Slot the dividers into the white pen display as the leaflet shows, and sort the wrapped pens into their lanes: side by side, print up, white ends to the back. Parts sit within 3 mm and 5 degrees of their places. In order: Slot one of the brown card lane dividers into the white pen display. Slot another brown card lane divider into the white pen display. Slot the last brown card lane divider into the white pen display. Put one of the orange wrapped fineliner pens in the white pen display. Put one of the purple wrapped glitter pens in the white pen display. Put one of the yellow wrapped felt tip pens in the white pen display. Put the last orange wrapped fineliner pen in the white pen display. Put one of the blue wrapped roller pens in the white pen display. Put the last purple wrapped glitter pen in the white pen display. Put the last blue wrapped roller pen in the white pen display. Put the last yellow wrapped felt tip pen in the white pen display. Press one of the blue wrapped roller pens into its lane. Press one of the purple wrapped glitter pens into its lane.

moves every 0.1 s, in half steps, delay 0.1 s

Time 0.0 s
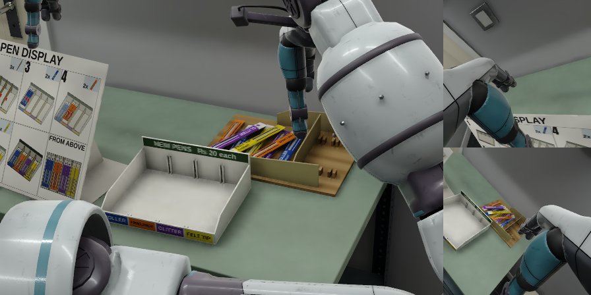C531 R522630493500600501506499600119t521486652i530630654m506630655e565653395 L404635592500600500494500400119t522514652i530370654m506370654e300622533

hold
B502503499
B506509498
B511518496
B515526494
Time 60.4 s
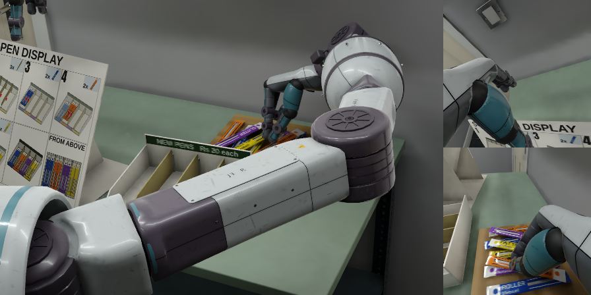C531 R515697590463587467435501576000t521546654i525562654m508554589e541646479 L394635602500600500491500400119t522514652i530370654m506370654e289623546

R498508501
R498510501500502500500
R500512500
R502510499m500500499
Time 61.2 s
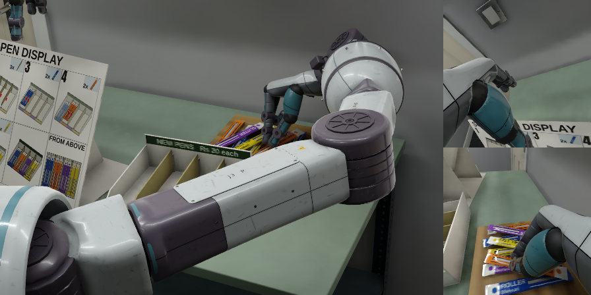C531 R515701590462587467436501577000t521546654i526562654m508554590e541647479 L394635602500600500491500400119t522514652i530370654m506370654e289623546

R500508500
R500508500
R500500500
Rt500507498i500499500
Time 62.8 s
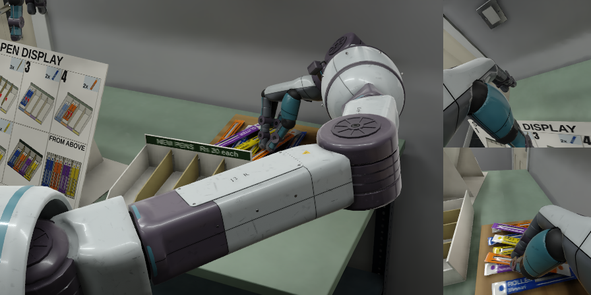C531 R513701585463587467436501577000t520548653i525564655m508555583e543647474 L394635602500600500491500400119t522514652i530370654m506370654e289623546

R490504478t502512496i502489496m500500501
R494504487t502514496i502487495m500501498
Rt502514496m500500497
Rm500500496
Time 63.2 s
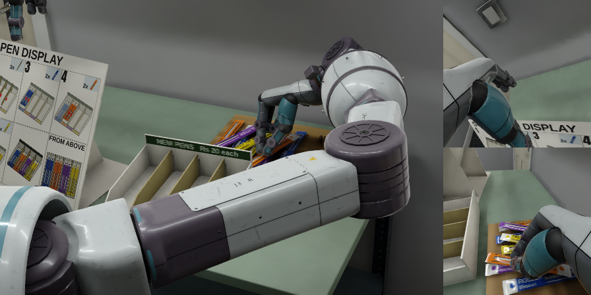C531 R512701582463587467436501577000t521549652i526563655m508555582e545647471 L394635602500600500491500400119t522514652i530370654m506370654e289623546

Rm500501497
Rt502514496i501487495
R500500500
R500498500i502487495m500500499
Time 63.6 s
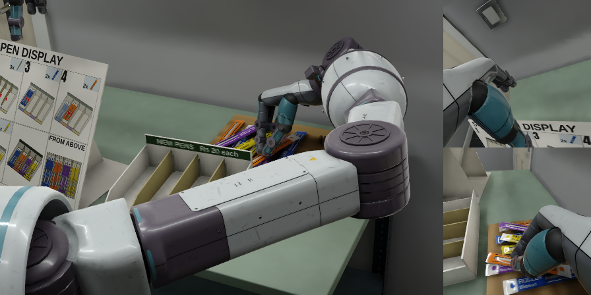C531 R512701582462587467436501577000t520550653i525564655m508556579e545647471 L394635602500600500491500400119t522514652i530370654m506370654e289623546

R499498498t503509497i502491497m500499501
R498498497t502497499i499505500m500499506
R493498493t502485500i499510499m500499511
R487498487t501483501i497518501m500501509
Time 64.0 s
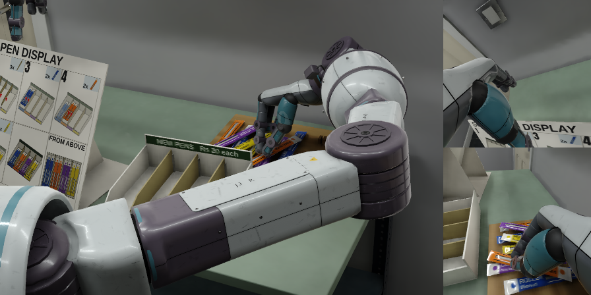C531 R511701581463587467436501577000t521547652i525567654m508555585e545647470 L394635602500600500491500400119t522514652i530370654m506370654e289623546

R480500482501498502500t500487501i498516500m500500507
R478502479m500499504
R476502475498498501500m500500502
R474500477498498501500m500500501
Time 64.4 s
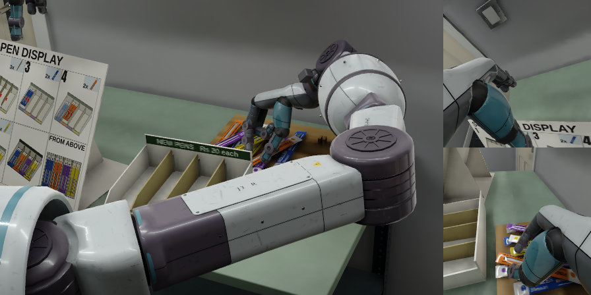C531 R507701577463587467435501576014t521534653i523583654m508554592e546647466 L394635602500600500491499400119t522514652i530370654m506370654e289623546

R478500479
R483500482
R490500490500498500500
hold
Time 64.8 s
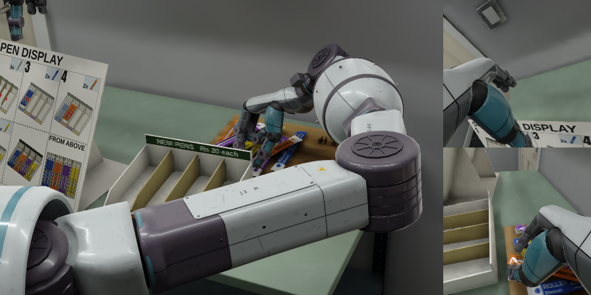C531 R504701573463587466434501575015t521533653i523583654m508555593e548647463 L394635602500600500491500400119t522514652i530370654m506370654e289623546

hold
R498508504497502499500
R499514506495504496500
R498518504
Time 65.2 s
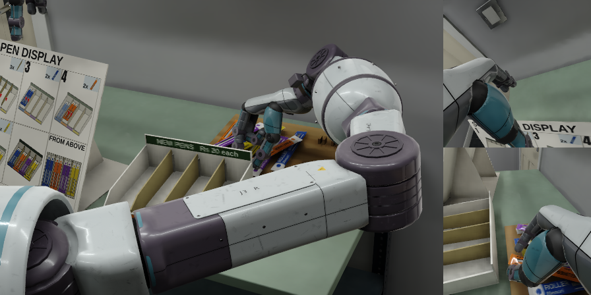C531 R503703574463586465435503576015t521533653i523583654m508555593e547647464 L394635602500600500491500400119t522514652i530370654m506370654e289623546

R499516503499502498500
R500512500
Rt499500500
hold
